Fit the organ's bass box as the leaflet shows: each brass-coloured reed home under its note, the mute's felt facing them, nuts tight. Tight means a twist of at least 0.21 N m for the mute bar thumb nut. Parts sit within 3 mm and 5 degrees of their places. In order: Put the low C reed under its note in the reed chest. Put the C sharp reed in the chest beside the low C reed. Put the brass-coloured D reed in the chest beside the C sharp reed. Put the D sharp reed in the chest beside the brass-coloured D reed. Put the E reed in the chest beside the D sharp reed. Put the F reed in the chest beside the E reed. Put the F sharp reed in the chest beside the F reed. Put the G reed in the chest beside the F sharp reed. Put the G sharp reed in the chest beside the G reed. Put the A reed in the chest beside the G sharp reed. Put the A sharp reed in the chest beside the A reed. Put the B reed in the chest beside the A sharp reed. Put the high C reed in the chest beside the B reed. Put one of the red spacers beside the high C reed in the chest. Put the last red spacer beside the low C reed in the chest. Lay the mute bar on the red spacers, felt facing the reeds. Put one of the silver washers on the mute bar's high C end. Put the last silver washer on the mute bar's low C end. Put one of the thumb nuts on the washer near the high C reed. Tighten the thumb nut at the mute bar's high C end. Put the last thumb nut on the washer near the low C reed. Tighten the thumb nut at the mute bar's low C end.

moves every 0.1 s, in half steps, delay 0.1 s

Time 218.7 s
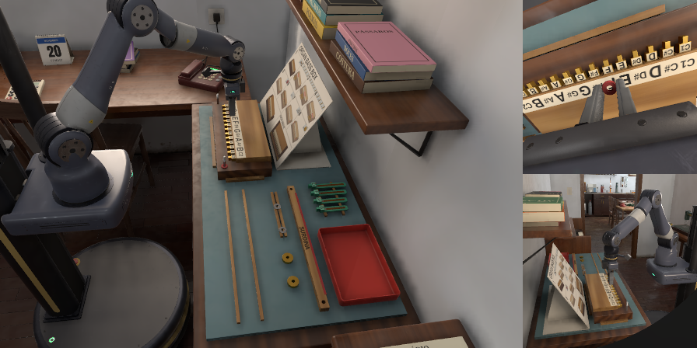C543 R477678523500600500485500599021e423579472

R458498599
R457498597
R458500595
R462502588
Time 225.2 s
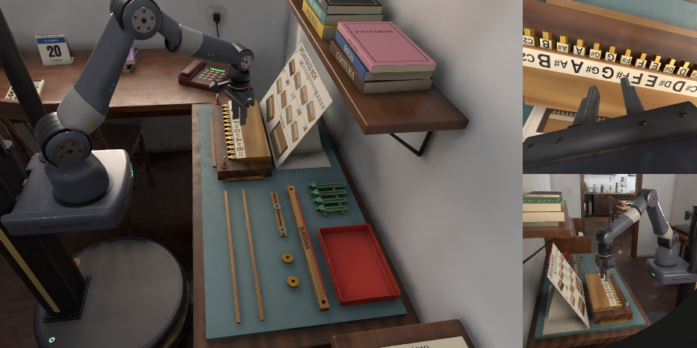C543 R489679502499600501436499577034e429577461

R546498399499472498500
R545498402499474498500
R545498402500472500500
R545498402500472500500
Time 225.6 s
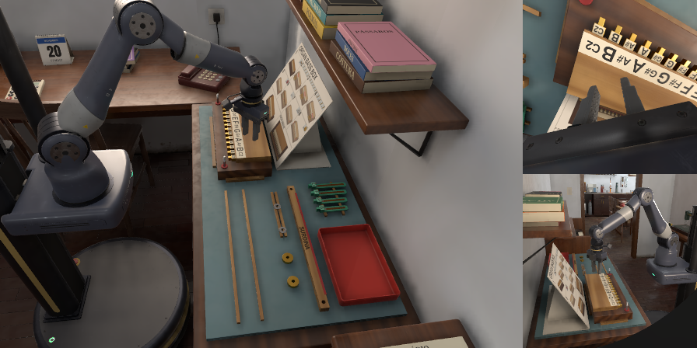C543 R499678480500600501421499561034e433576451

R545500402498472501500
R545500402498472501500
R545498402500472500500
R546498399499472498500
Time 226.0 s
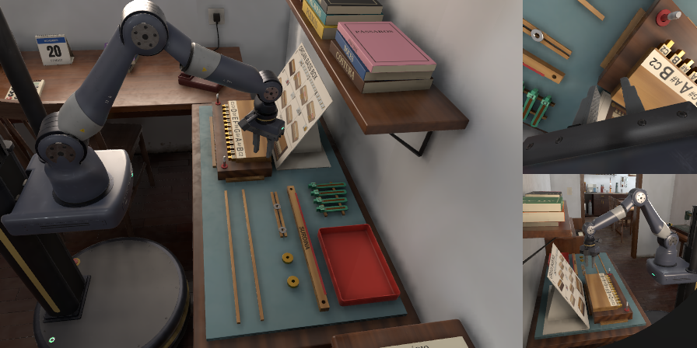C543 R510679458499600501410499543034e439578442

R546500401499472498500
R544498405500474500500
R544498405500474500500
R544500405499472498500
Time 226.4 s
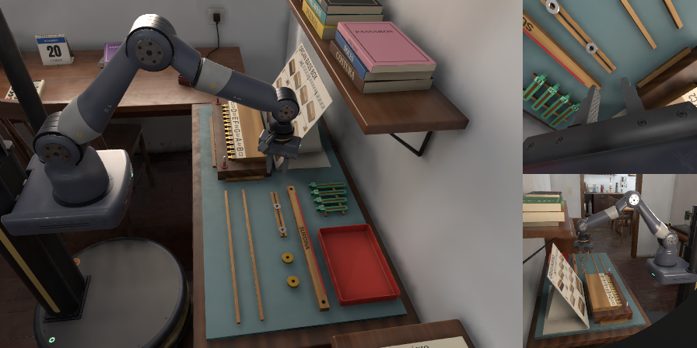C543 R520678437499600501403499523034e445583432

R544500405499470498500
R538500416500466500500
R532502429500464500503
R529504437500468500500
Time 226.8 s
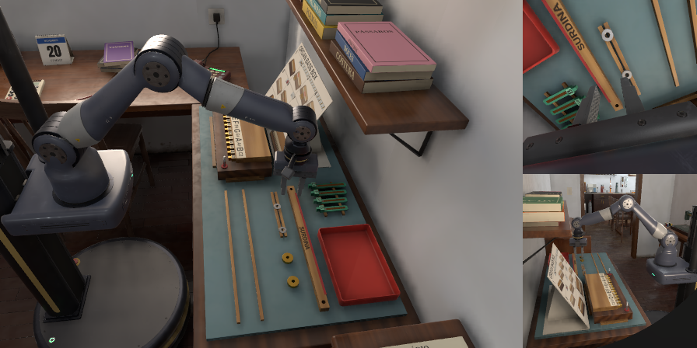C543 R529679418500600501400500497034e451590423

R529506435499474498500
R533514427499484498500
R534524424
R525532441500500500500
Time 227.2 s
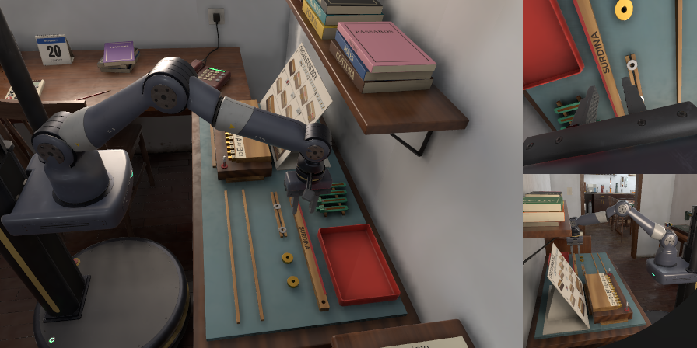C543 R537683401500600500401500484037e457600415

R514532468
R506518489
hold
hold
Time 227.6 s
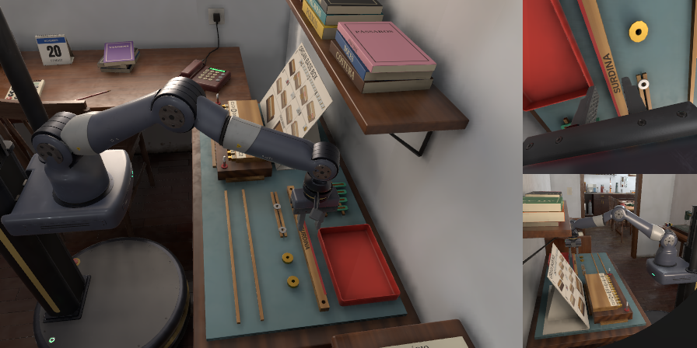C543 R539687398500600500401500484037e459606413

hold
R498500501
R497508499500500500494
R496524500
R496536500
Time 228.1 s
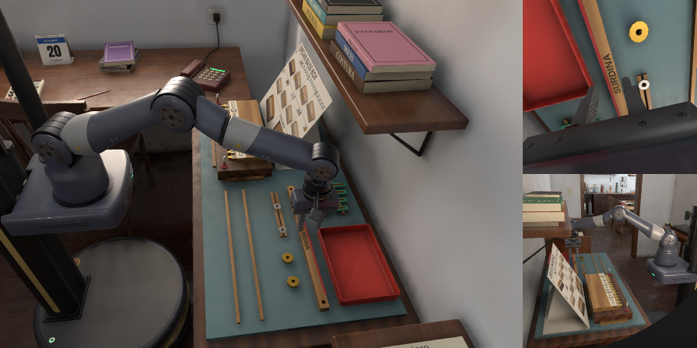C543 R539689398500600500401500485031e459606413

R496542502
R496540502
R497530499
R497518499
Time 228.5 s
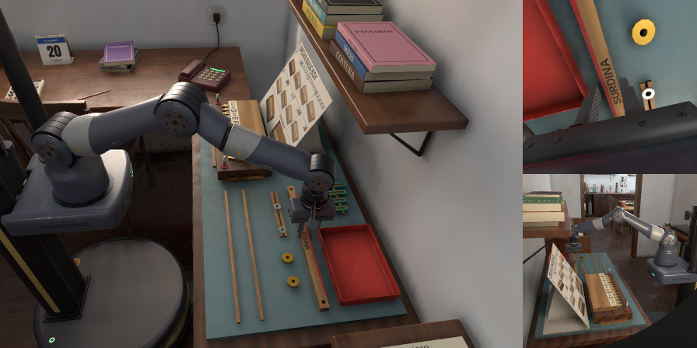C543 R538698398500600500401500485031e461610412

R498508501
R498502501
hold
R497500499500500500469
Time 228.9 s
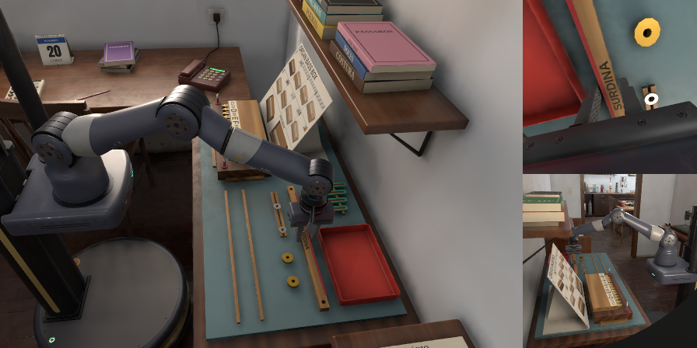C543 R538700398500600500401500485031e461610412

hold
hold
hold
hold
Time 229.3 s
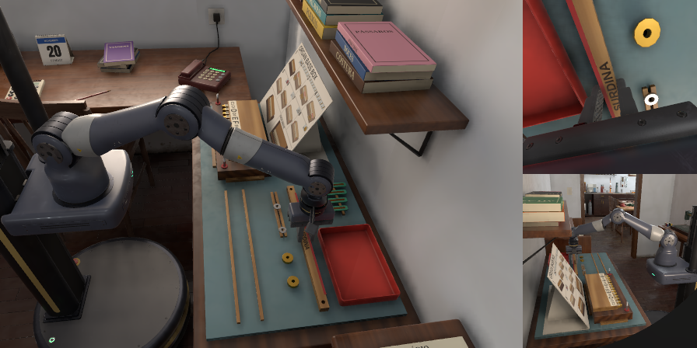C543 R538700398500600500401500485023e461610412

hold
R500476500
R500450500
R500428500
R496418502
R494416507
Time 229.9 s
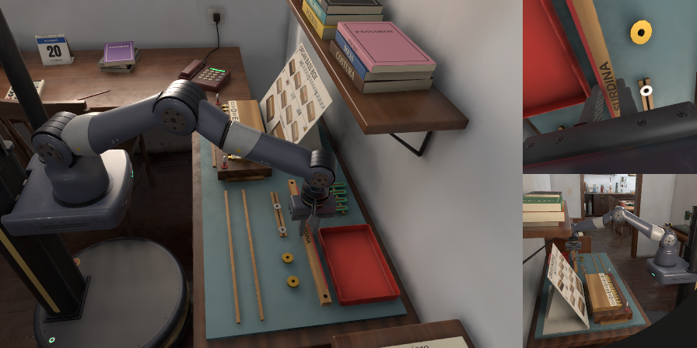C543 R538688398500600500401500485023e458604413

R486424519
R470452546
R455478572
R446492587
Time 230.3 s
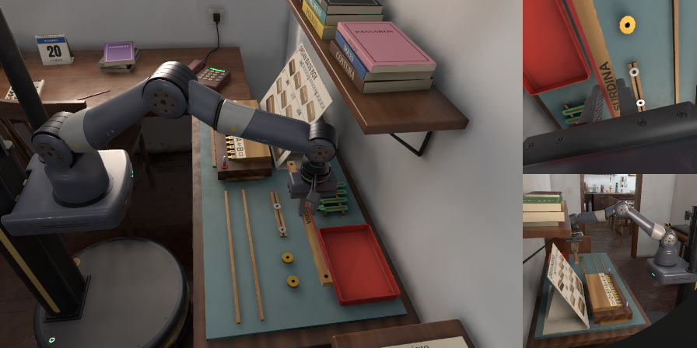C543 R534676406500600500401500485023e452593418

R442496588
R442498588500500500500
R442498588
R444498588
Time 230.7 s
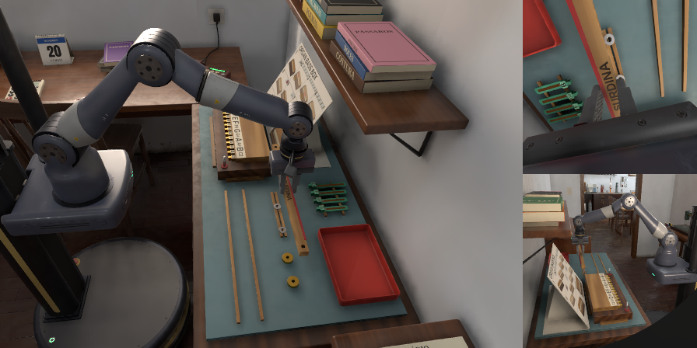C543 R522675425500600500401500485023e443581428

R444498588
R444496588
R444496588500500500500
R444498588
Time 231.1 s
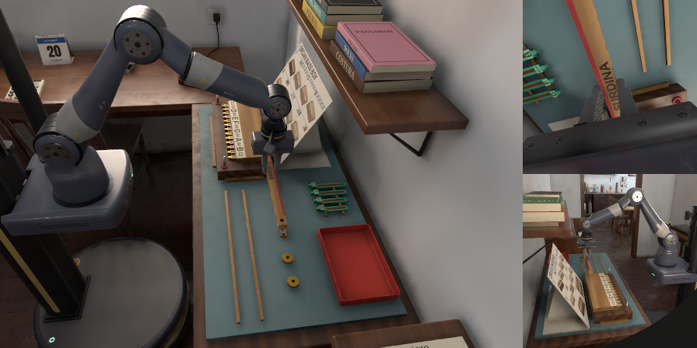C543 R510675445500600500401500485023e436575437

R445498585
R445498585
R445498585
R445498585
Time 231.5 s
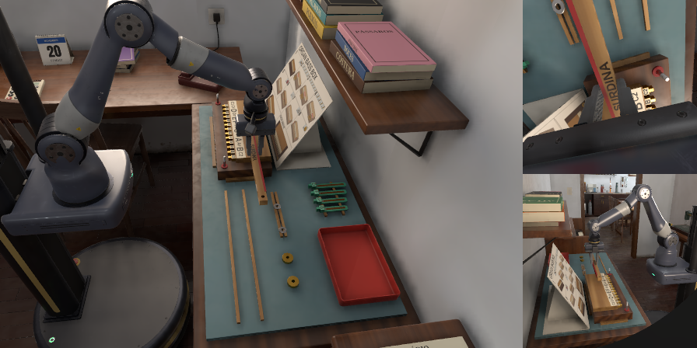C543 R496675467500600499401500485023e429571445

R445498585
R444498588
R444498588
R444498588
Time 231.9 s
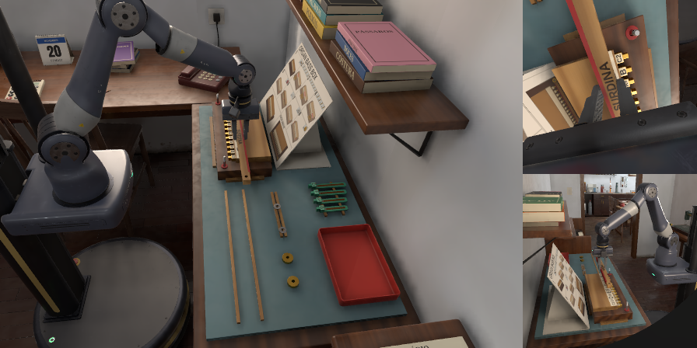C543 R486675483500600499401500485023e423569453

R446500587
R446502582
R452504575
R464506557
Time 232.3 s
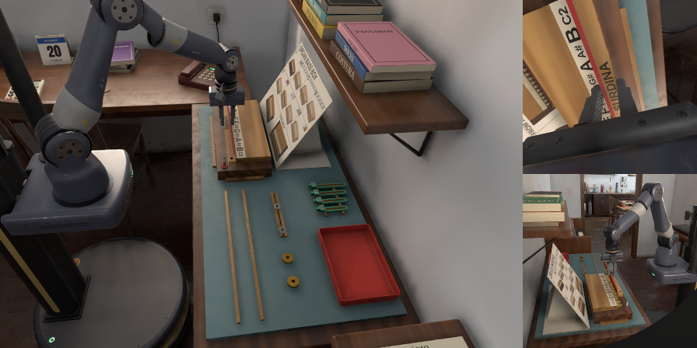C543 R474676502500600499401500485023e419570461

R475506537
R486502517
hold
hold
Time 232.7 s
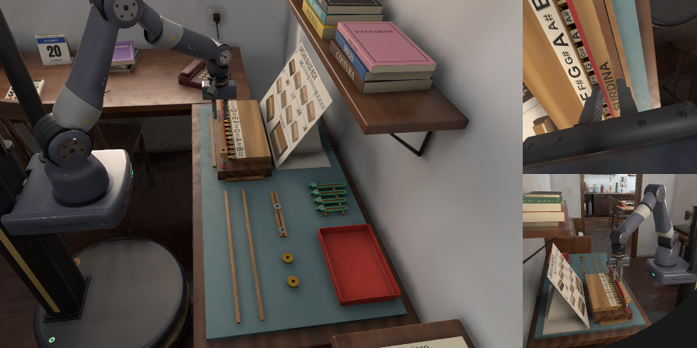C543 R469677510500600500401500485023e418571464

hold
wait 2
R500498496
hold
hold
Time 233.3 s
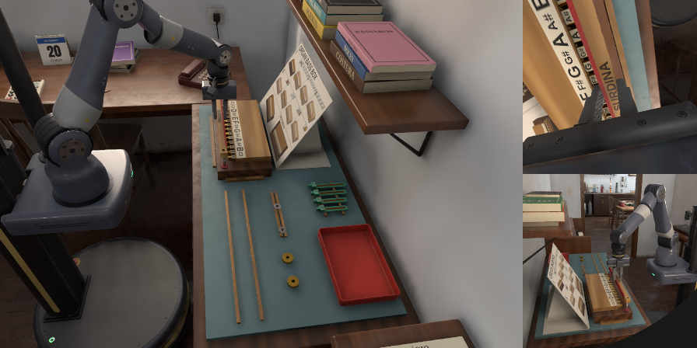C543 R470677510500600500401500485023e418571463

hold
R499498498
R500500500502500499500
R500502500
R500502500503500501500
R500504500
R501504497
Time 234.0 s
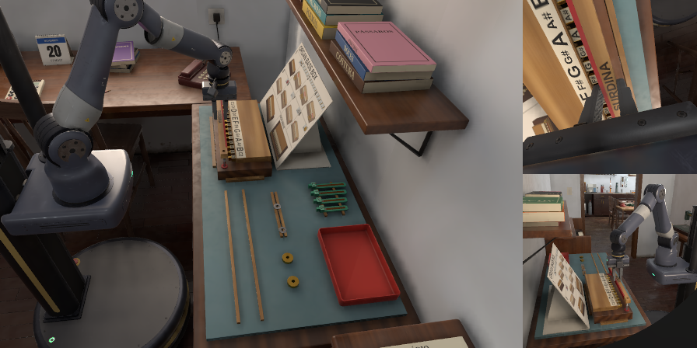C543 R470678510499600501401500485023e418571464

R499506498
R499506498502500499500
R499508498
R499508498
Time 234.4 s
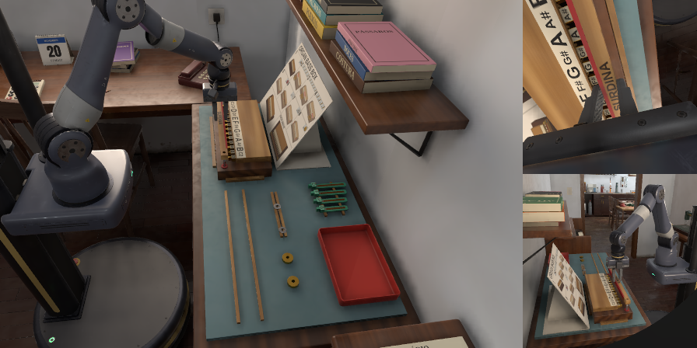C543 R470680510499600502401500485023e419572464

R497508499
R497508499
R497508499
R497508499
